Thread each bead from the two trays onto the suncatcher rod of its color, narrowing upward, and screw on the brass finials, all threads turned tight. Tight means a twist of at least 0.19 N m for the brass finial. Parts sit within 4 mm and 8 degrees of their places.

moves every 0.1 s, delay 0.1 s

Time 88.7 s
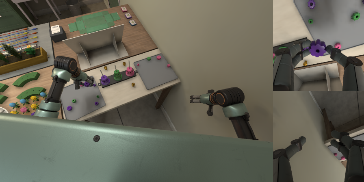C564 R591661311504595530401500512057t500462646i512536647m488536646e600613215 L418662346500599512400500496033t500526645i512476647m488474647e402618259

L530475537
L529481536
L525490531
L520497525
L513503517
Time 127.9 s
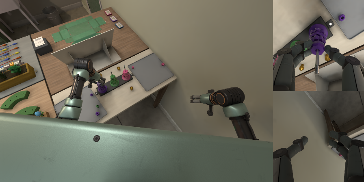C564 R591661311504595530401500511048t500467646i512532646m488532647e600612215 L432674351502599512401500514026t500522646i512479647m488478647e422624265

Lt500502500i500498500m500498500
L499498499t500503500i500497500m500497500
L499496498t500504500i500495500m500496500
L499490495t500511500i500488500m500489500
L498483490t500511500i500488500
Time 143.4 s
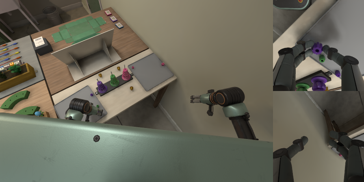C564 R591661311504595530401500511048t500467646i512532646m488532647e600613216 L429692304502599512401500514019t500518645i512482646m488480647e412619221

L502455530
L502452535
L502455537
L503456541
L503460543
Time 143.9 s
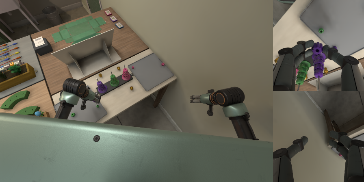C564 R591661311504595530401500511048t500467646i512532646m488532647e600613215 L430669321502599513401500514020t500518645i512482646m488481646e408621237

L503467544
L502473545
L502484539
L502492533
L502500522
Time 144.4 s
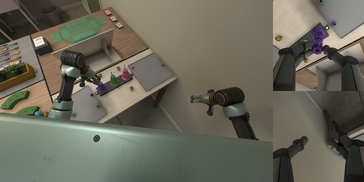C564 R591661311504595530401500511048t500467646i512532646m488532647e600612215 L431653344502599512401500514020t500518645i512482646m488481646e415622263

L500502513
L500502505
hold
hold
hold
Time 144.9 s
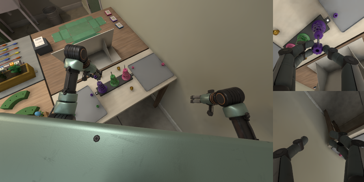C564 R591661311504595530401500511048t500467646i512532646m488532647e600612215 L432654351502599512401500514020t500518645i512482646m488481646e419622270

hold
hold
L499499499
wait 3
L499501499
L498502499
L498504498
L499506498
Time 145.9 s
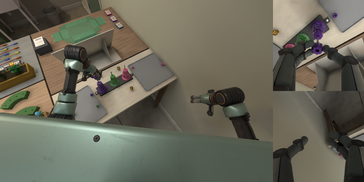C564 R591661311503595530401500511048t500467646i512532646m488532647e600612215 L432655351502599512401500514020t500518645i512482646m488481646e418622269

L500507499
L500507499
hold
hold
L500499499
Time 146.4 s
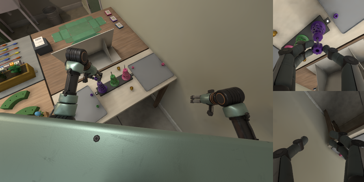C564 R591661311503595530401500511048t500467646i512532646m488532647e600612215 L432658351502599512401500514019t500518645i512482646m488481646e419622268

hold
L500500499
L500506499
L499514499
L499519499
L500520499
L500517499
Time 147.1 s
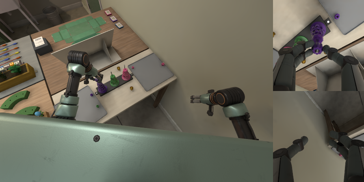C564 R591661311503595530401500511048t500467646i512532646m488532647e600612215 L432663351502599512401500514019t500518645i512482646m488481646e420623267

L500512499
L500506499
hold
L499499499
hold
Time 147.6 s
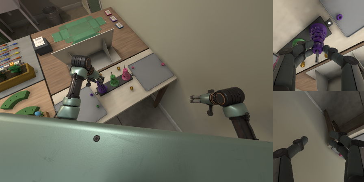C564 R591661311504595530401500511048t500467646i512532646m488532647e600612215 L432669351502599512401500514019t500518645i512482646m488481646e421623266

Lt500495498i500503499m500505498
L500500499t500498500i500501500m500502500
Lt500501500i500499500m500499500
Lt500502500i500498500m500498500
Lt500503500i500497500m500496500
L499498499t500504500i500495500m500495500
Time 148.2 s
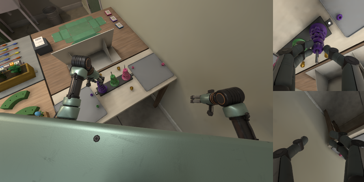C564 R591661311504595530401500511048t500467646i512532646m488532647e600612215 L432669351502599512401500514023t500520646i512481646m488479647e421623265

L499495498t500508500i500492500m500493500
L499489495500502500500m500495500
L498484489500505500500t500505500
L492482480501510500500i500498500
L486485473502516499500
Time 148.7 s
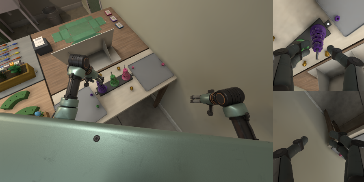C564 R591661311503595530401500511048t500467646i512532646m488532647e600612215 L431664348502599513402500519039t500528646i512473647m488472647e419623264

L480498471502523499500
L475511473502528499500
L475522481502529498500
L477529488502529498500
L480533496502528498500
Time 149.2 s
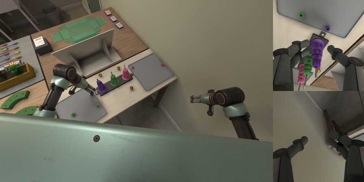C564 R591660311504595530401500511048t500467646i512532646m488532647e601612215 L420669336511599513421500561040t500529646i512472647m488472647e398616251

L483534503502527499500
L487532508501524499500
L492527509501520499500
L495520508501514499500
L496513506501509500500
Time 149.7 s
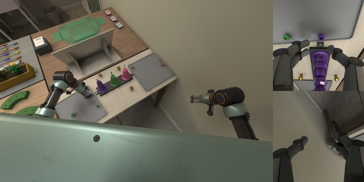C564 R591661311504595530401500511048t500467646i512532646m488532647e600613215 L413685338518598509454501589040t500529646i512472647m488472647e397616254

L499507503
hold
hold
L499498499500500500500
L499499499
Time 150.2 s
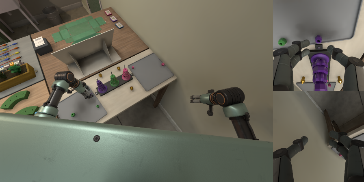C564 R591661311504595530401500511048t500467646i512532646m488532647e600612215 L412688340519598508459500591040t500529646i512472647m488472647e399617256

L500501499t500495500i500504500m500504500
L500508499i500505500m500505500
L500516499t500495500i500505500m500505500
L500518499t500495500i500505500m500505500
L500515499t500495500i500505500m500505500
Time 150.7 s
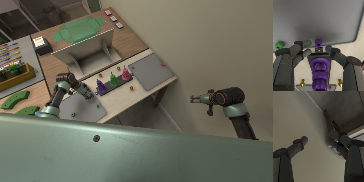C564 R591661311504595530401500511048t500467646i512532646m488532647e600612215 L412693340519598508459501591030t500524646i512477647m488477647e401618257

L500509499t500495500i500505500m500505500
L500504499t500495500i500505500m500505500
L500501499t500495500i500505500m500505500
Lt500495500i500505500m500505500
Lt500495500i500505500m500505500
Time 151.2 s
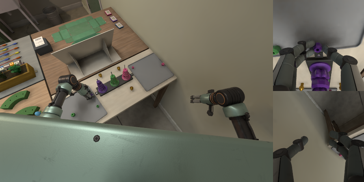C564 R591661311504595530401500511048t500467646i512532646m488532647e600612215 L412697340519598508459500591015t500516646i512484647m488484647e403619258

Lt500499500i500505500m500502500
Lt500497499i500502499m500502499
Lt500493497i500504498m500505498
L500499499t500488495i500506497m500508497
L500497499i500507497m500508497
